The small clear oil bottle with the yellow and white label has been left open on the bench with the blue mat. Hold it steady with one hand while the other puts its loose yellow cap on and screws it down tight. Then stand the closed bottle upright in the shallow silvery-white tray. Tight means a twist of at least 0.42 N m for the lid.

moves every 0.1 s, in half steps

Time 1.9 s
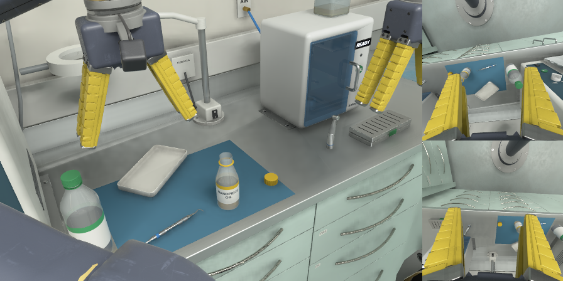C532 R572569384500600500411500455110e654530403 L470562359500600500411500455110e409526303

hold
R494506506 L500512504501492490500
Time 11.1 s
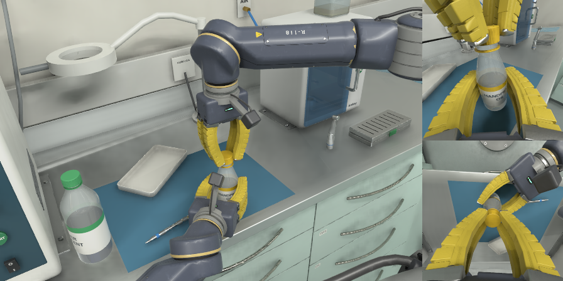C532 R499612410500600500410500456020e585554402 L500633414527512596596500473045e432628289

R500504500500562500500e499524498
R500504500500592500500e499532498
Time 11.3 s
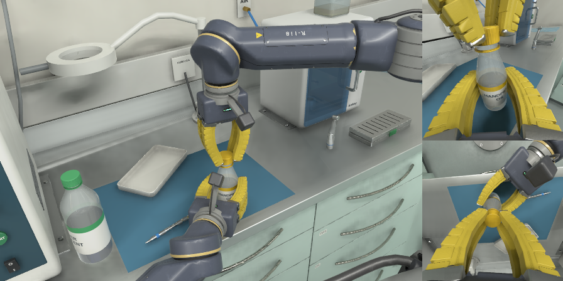C532 R499612410500600500403500474020e585556401 L500633414527512595596500473045e431628289

R500506500500610500500e498534497
R500506500500618500500e498534497
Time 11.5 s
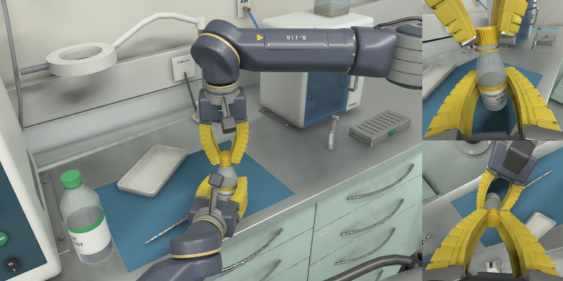C532 R499612410500600500401500511020e585559401 L500633414527512596596500473045e432628289

R500506500500618500500e495536496
R500506500500618500500e494536494
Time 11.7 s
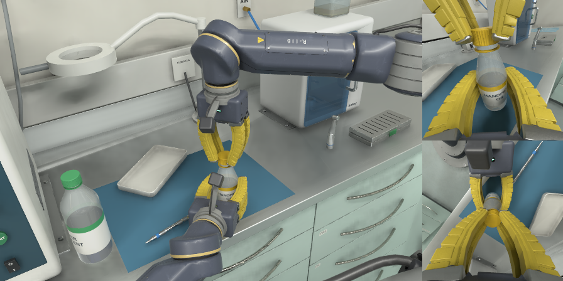C532 R499612410500600500413500550020e584562401 L500633414527512595596500473045e432628289

R500506500499620498500e493536493
R500506500499620498500e493538493
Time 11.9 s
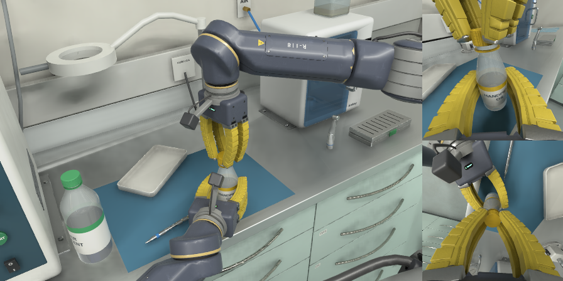C532 R499612410500600500441500581020e584565400 L500633414527512596596500473045e432628289

R500506500500618500500e493538493
R500506500500620500500e492538491
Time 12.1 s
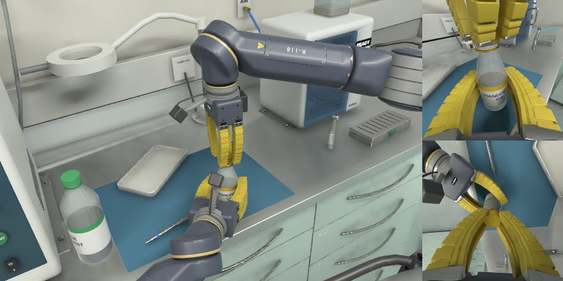C532 R499612410500600500478500598020e583569400 L500633414527512596596500473045e432628289

R500506500500620500500e491536489
R500506500499616498500e491534489
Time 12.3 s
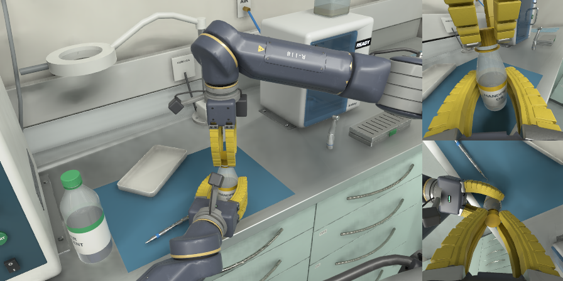C532 R499612410500600500530500596020e582574398 L500633414527512595596500473045e432628289

R500506500498610501500e494522494
R500508500498608501500e498512497
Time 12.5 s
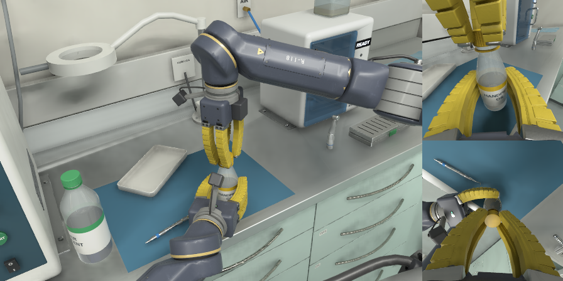C532 R499612410499600500563500578020e582575398 L500633414527512595596500473045e431628289

R500510500500608500500e499506498
R499512498499608498500e498510497
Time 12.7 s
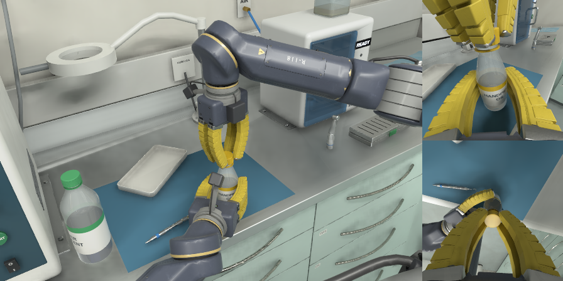C532 R499612410499600500582500557020e582575398 L500633414527512595596500473045e432628289

R500512500499608498500e498510497
R500514500497608499500e501510497
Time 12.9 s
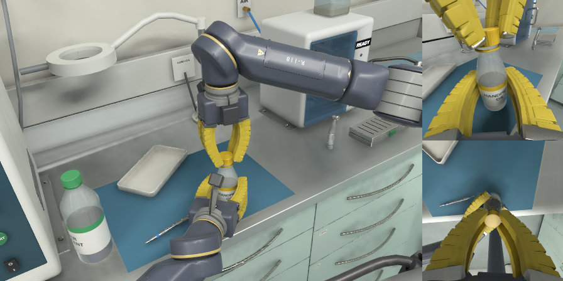C532 R499612410500600500597500523020e582575398 L500633414527512595596500473045e432628289

R500516500500610500500e501510497
R500518500500606500500e501510497
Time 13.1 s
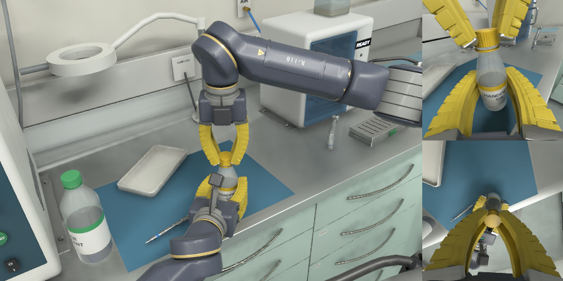C532 R499613410500600500599500485020e582575398 L500633414527512595596500473045e432628289

R500518500499592498500e502506499
R500518500499578498500e504498502
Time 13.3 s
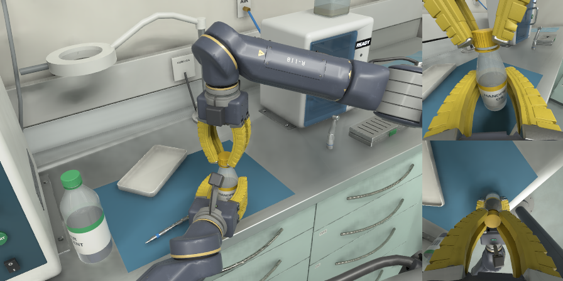C532 R499613410500600500589500454020e582575398 L500633414527512595596500473045e432628289

R500518500500566500500e505494504
R500516500500554500500e507496503
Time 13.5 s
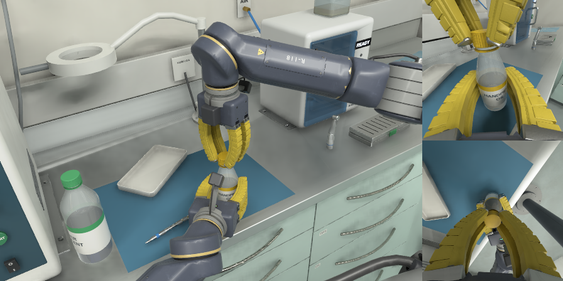C532 R499613410500600501575501434020e582573398 L500633414527512595596500473045e431628289

R500516500497546499500e504498502
R500516500499544498500e503498501
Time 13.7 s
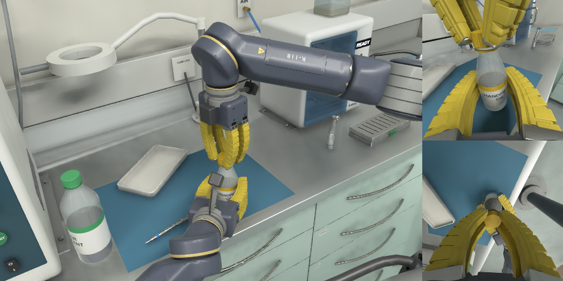C532 R499613410500600500565500424020e583572399 L500633414528512595596500472045e431628289

R500516500500538500500e504498502
R500516500500532500500e504498502
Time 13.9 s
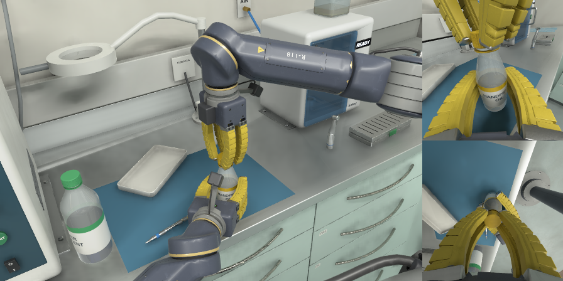C532 R499613410500600500555500416020e583571399 L500633414529512595596500471044e431627289

R501516502500528500500e503502501
R502516503499522498500e503504501
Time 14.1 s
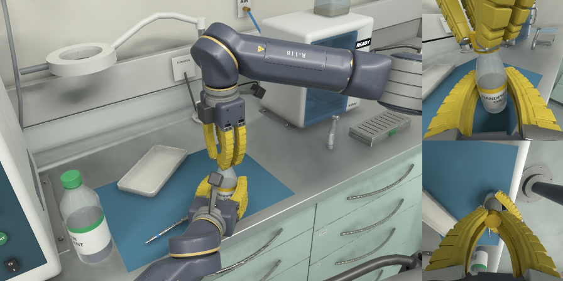C532 R499613409499600500547500412020e583570399 L500633414528512595596500472042e431628289

R502516503500514500500
R503516505
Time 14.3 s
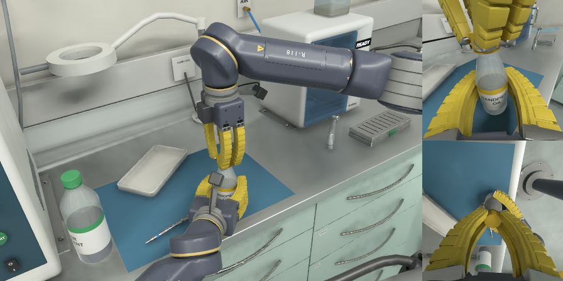C532 R499613409499600500543500410020e583569399 L500633415527512595596500472040e432628289

hold
hold
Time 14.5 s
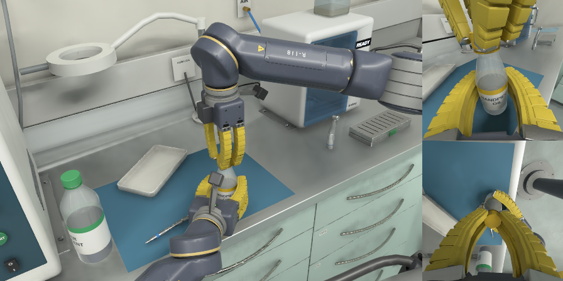C532 R499613409499600500543500410020e583570400 L500633415528512595596500472040e432628289

R503518505499508498500
R503518505499514498500e503504501
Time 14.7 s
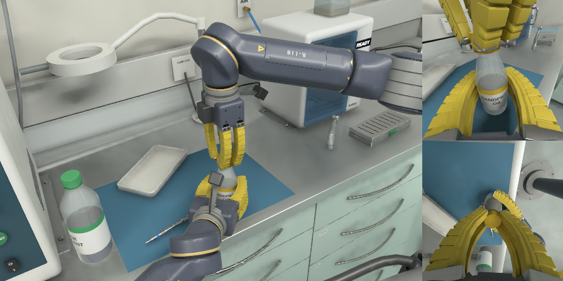C532 R499613409499600500542500409020e583570399 L500633415528512595596500472040e432628289

R503520505500516500500e504502502
R503518505502514499500e506502501
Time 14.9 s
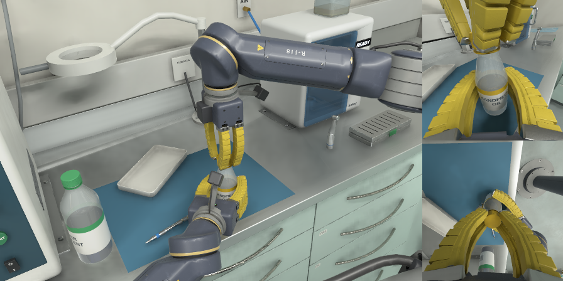C532 R498613409499600500538500407020e583568400 L500633415528512595596500472039e431628289

hold
L499500491499498498490
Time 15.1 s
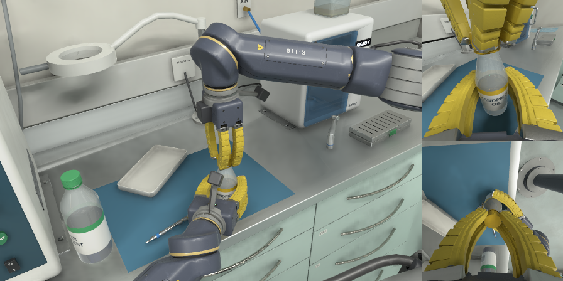C532 R498613409500600500536500407020e583568400 L500633415528512595596500472039e431628289

R503518505500506500500
L500500493
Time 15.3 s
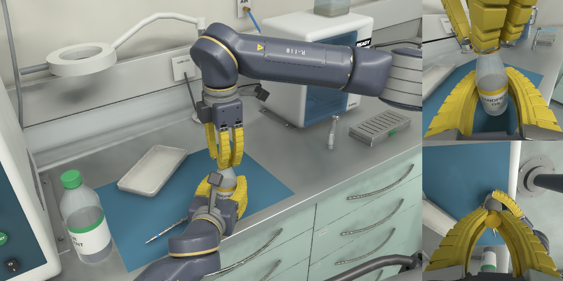C532 R498613409499600500536500407020e583568400 L500633415528511595596500472039e431628289

hold
L500500493498496501500
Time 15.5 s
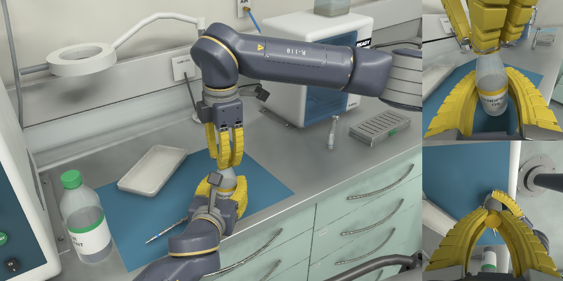C532 R498613409499600500536500407020e583568400 L500633415529512595596500471038e431628289

hold
hold
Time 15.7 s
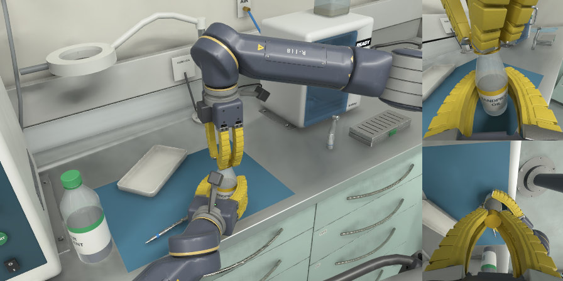C532 R498613409499600500536500407020e583568400 L500633415528512595596500472038e431628290

R503518505499510498500
R503518505499516498500e503504501
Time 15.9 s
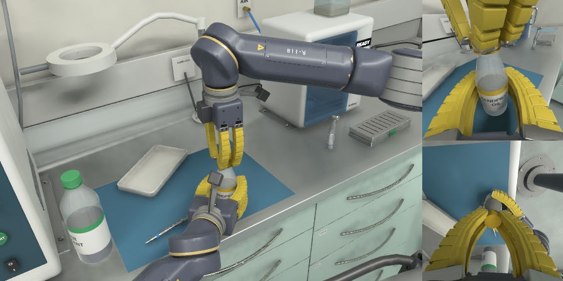C532 R498613409499600500535500406020e583568400 L500633415528512595596500472038e431628290

R503518505502518499500e506502501
R503518505502516499500e506502501
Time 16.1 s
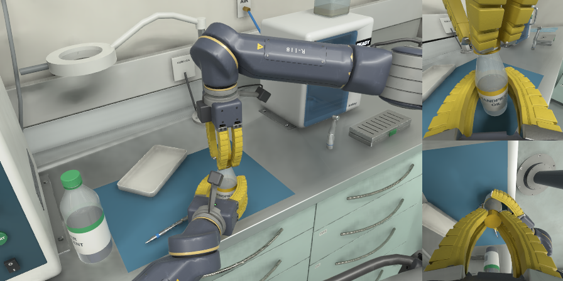C532 R498613409499600500531500405020e583567400 L500633415528512595596500471038e431627290

Re503506501
hold
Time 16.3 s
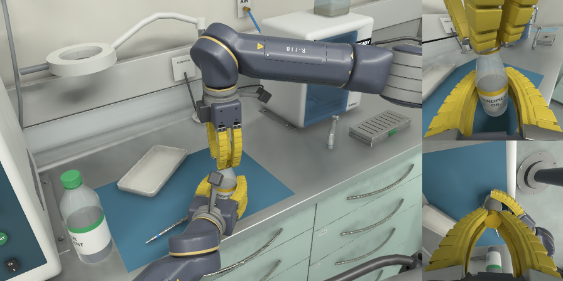C532 R498613409499600500528500404020e583566400 L500633415528512595596500472038e431628290

hold
R504510507500502500533
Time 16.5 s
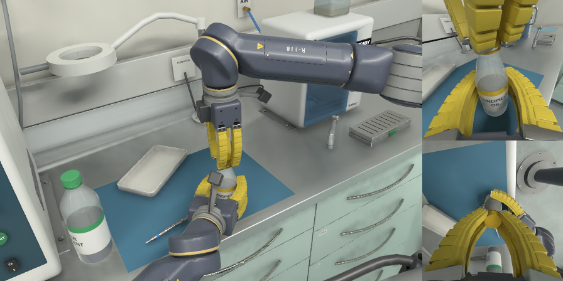C532 R498613409499600500528500404020e583566400 L500633415528512595596500472038e431628290

R504502507500496500500
R503500505
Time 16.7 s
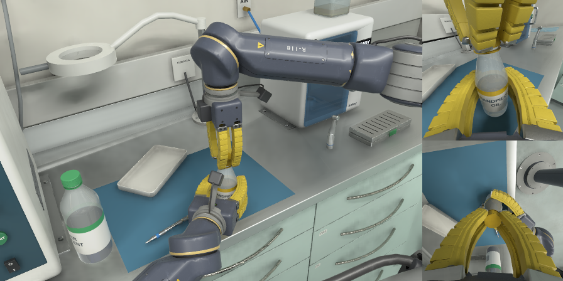C532 R499613409499600499530500405021e584566400 L500633415528512595596500472037e431627290

hold
L501500497500500500490
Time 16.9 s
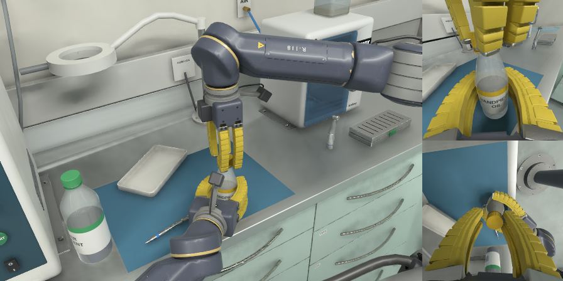C532 R499613410500600500530500405046e584566400 L500633414527512596596500473035e431628289

R500496500 L500500500500500500490
R500480500 L500500500500500500490
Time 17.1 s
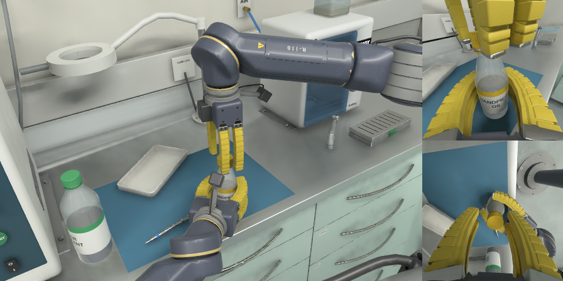C532 R499613410500600500530500405056e584566400 L500633414527512596596500473035e431628289

R502458499
R509432492
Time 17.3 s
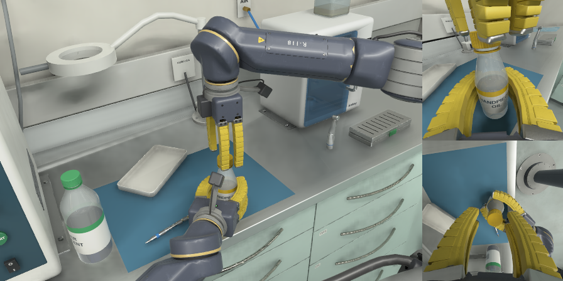C532 R499609410499600500530500404056e584563401 L500633414527512596596500473035e431628289

R521416482 L500496500
R534414469 L498478501
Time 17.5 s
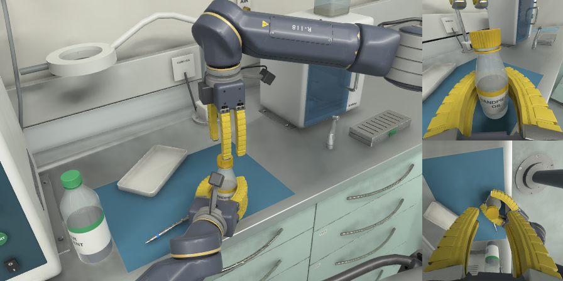C532 R501601408499600500530500404056e586558402 L500633414527512596596500473035e431628289

R545426459 L490456506500498500500
R544446460 L464444525500484500500
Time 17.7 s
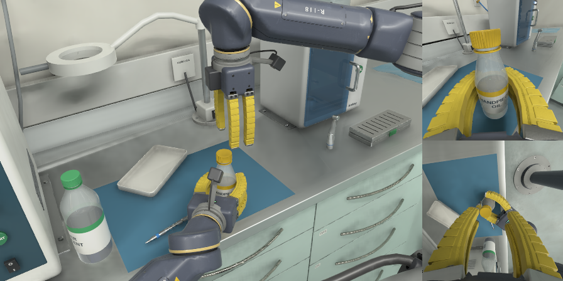C532 R505593404499600500530501404056e590553403 L499629414526512596596500473034e430626290

R536464470499500498500 L437448547500466500500
R520482483 L417466563500456500500
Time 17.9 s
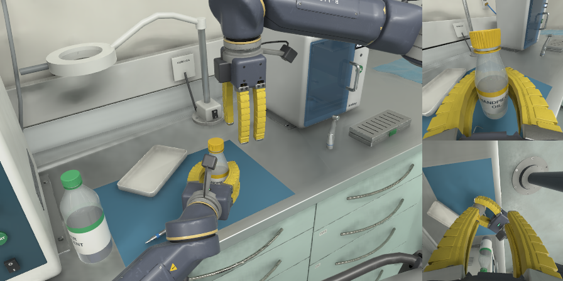C532 R509589401499600501530501404056e593551404 L493623418517512598599500483034e430625293

L406486569500452500500e550538537
L402498570500450500500e561542540
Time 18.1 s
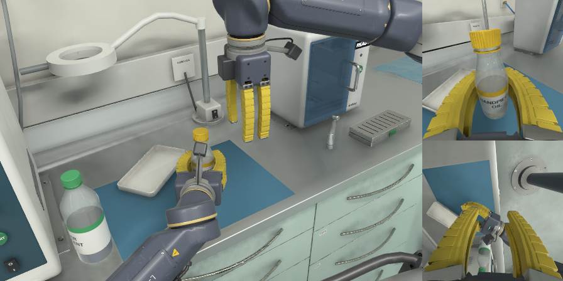C532 R510588400500600500530500404056e594550405 L481622427497512599600500503034e437630299

L402502570500448500500
L402500570500448500500
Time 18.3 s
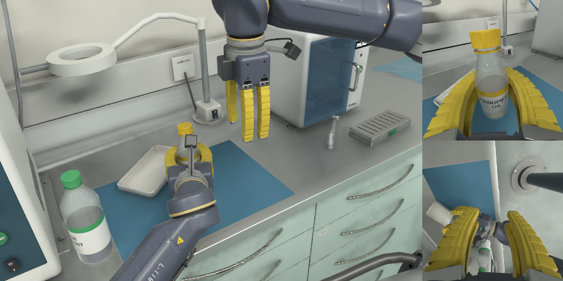C532 R510588400500600500530500404056e594550404 L474622432484512598599500516034e440631302

L402500570500450500500
L401502568500450500500
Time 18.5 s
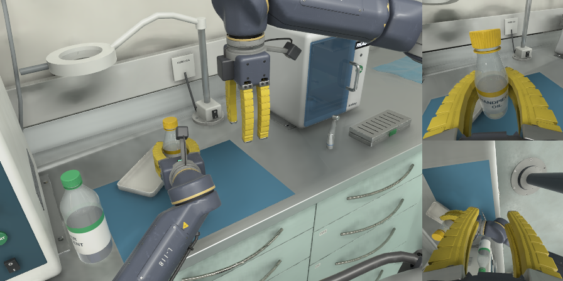C532 R510588400500600500530500404056e594550404 L464622439467512594594500533034e446633308

L408506564500452500500
L430518550500464500500
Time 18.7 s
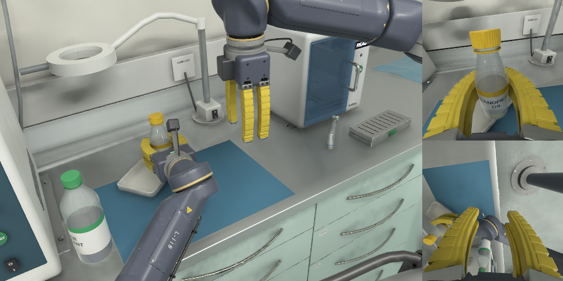C532 R510588400500600500530500404056e594550404 L452622447449512585586500551034e455634319

L456528531500478500500
L480524513
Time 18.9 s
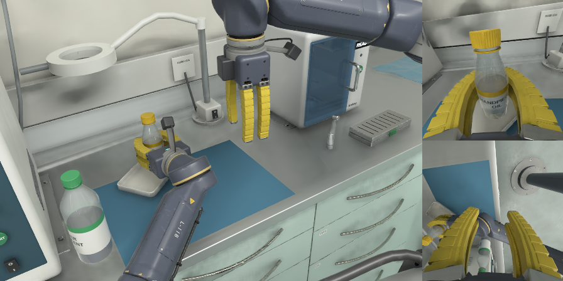C532 R510588400500600500530500404056e594550404 L449625450445512583583500555034e456634320

L493510504
hold
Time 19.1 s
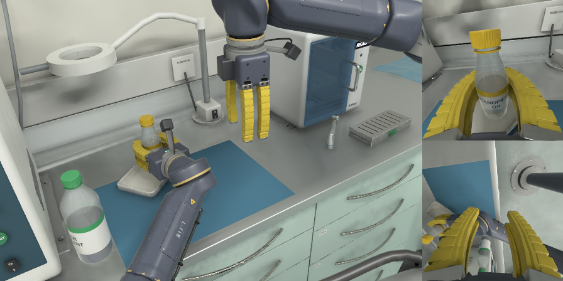C532 R510588400500600500530500404056e594550404 L448626450444512582583500556034e457634320

hold
L497510502
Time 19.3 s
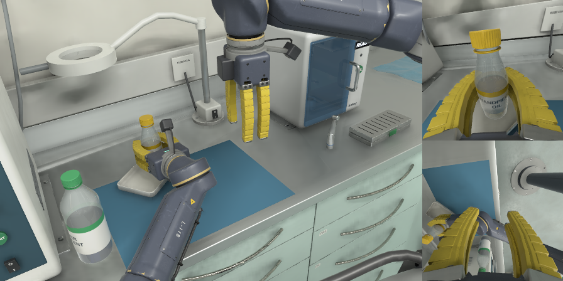C532 R510588400500600500530500404056e594550404 L448626450444512582583500556034e457634320

L494520502
L490528504
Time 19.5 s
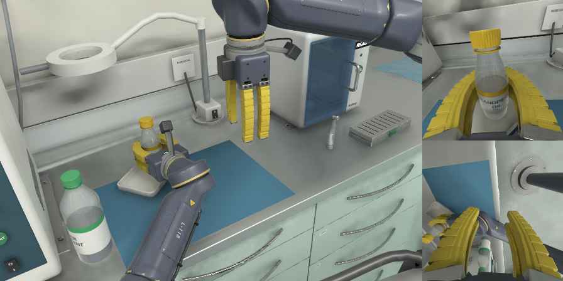C532 R510588400500600500530500404056e594550404 L447628450444512582583500556034e457634320

L490528504
L492522503
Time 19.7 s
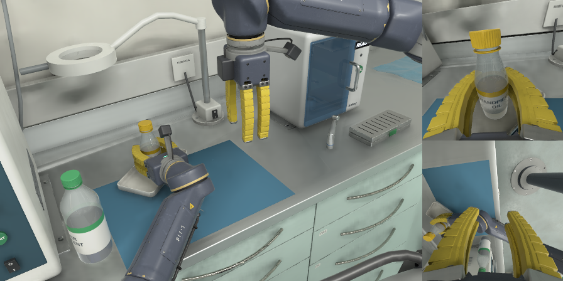C532 R510588400500600500530500404056e594550404 L446631451444512582583500556034e457635320

L494516502
hold
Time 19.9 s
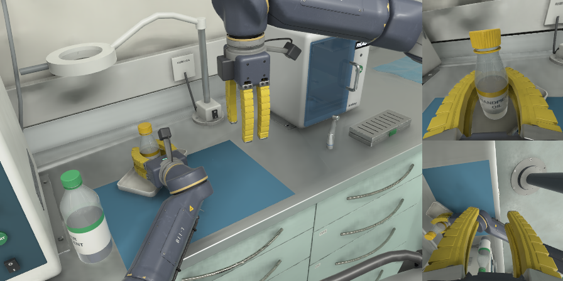C532 R510588400500600500530500404056e594550404 L446632451444512582583499556033e457635320

hold
R500500500
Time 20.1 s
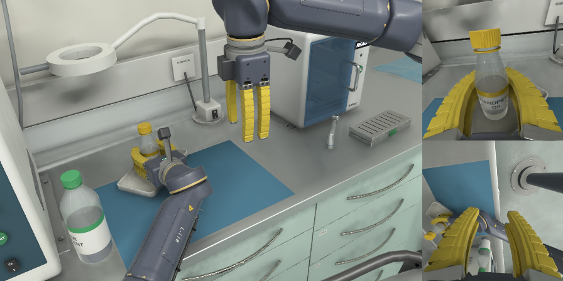C532 R510588400500600500530500404056e594550404 L446632451444512582583499556033e457635320

hold
L500508500498500501540
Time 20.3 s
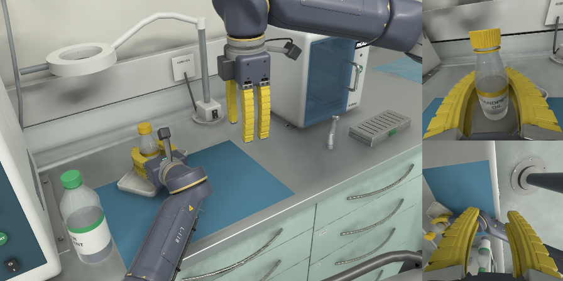C532 R510588400500600500530500404056e594550404 L446632451444512582583499556033e457635320

hold
hold
